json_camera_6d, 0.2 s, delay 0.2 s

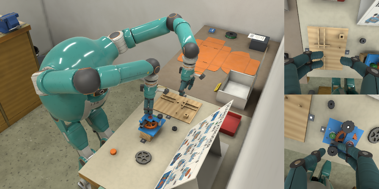R 36 65 1197, -1 77 64, -17 63 -76, 29, tips 0 -23 145, 12 22 146, -12 23 146. L 217 -15 1272, 0 77 63, -51 54 -66, 36, tips 0 27 129, 12 -25 131, -12 -26 130. Base. Camera 1783, 1 -77 -64
{"right": {"position": [0.036, 0.065, 1.197], "rotation": [0.986, 0.117, -0.121, -0.168, 0.628, -0.760], "gripper": 0.029, "thumb": [0.000, -0.023, 0.145], "index": [0.012, 0.022, 0.146], "middle": [-0.012, 0.023, 0.146]}, "left": {"position": [0.217, -0.015, 1.272], "rotation": [0.857, 0.328, -0.397, -0.515, 0.543, -0.663], "gripper": 0.036, "thumb": [0.000, 0.027, 0.129], "index": [0.012, -0.025, 0.131], "middle": [-0.012, -0.026, 0.130]}, "base": [0.000, 0.000, 0.000]}

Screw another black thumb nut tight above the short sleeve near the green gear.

{"right": {"position": [0.034, 0.065, 1.197], "rotation": [0.778, -0.395, 0.489, 0.629, 0.501, -0.595], "gripper": 0.029, "thumb": [0.000, -0.023, 0.145], "index": [0.012, 0.022, 0.146], "middle": [-0.012, 0.022, 0.146]}, "left": {"position": [0.217, -0.015, 1.272], "rotation": [0.857, 0.328, -0.397, -0.515, 0.543, -0.663], "gripper": 0.036, "thumb": [0.000, 0.027, 0.129], "index": [0.012, -0.025, 0.130], "middle": [-0.012, -0.026, 0.130]}, "base": [0.000, 0.000, 0.000]}
